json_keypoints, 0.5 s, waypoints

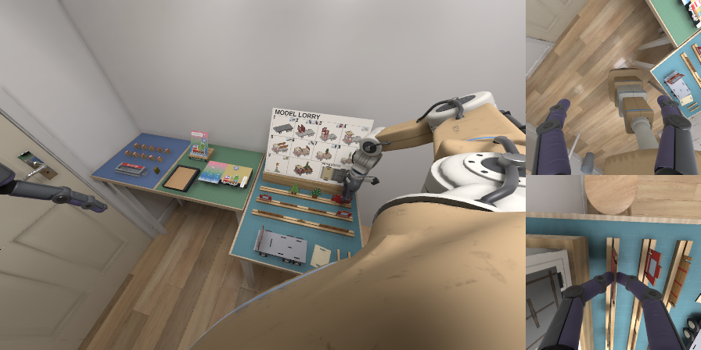R 231 -605 921, 0 0 -100, -64 77 0, 0, tips 0 -6 146, 0 8 147. L 376 161 1306, 0 0 -100, 0 -100 0, 126, tips 0 75 146, 0 -74 147. Base. Head -36 48. Camera 79 -50 1566, 54 -39 -75, -59 -81 0
{"right": {"points": [230.6, -604.9, 1040.5, 237.1, -612.4, 920.5, 224.3, -597.1, 920.5], "thumb": [0.0, -6.1, 146.0], "index": [0.0, 8.2, 146.6]}, "left": {"points": [376.6, 160.8, 1426.0, 376.4, 87.9, 1305.9, 376.4, 234.0, 1306.1], "thumb": [0.0, 74.6, 146.0], "index": [0.0, -74.0, 146.6]}, "base": [0.0, 0.0, 0.000], "head": [-0.627, 0.838]}

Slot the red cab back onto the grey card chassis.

{"right": {"points": [239.3, -523.8, 1087.8, 242.3, -532.4, 967.7, 235.4, -513.7, 967.8], "thumb": [0.0, 6.6, 139.2], "index": [0.0, -11.1, 137.2]}, "left": {"points": [375.9, 161.2, 1426.2, 375.9, 88.1, 1306.2, 375.9, 234.2, 1306.2]}, "head": [-0.626, 0.838]}
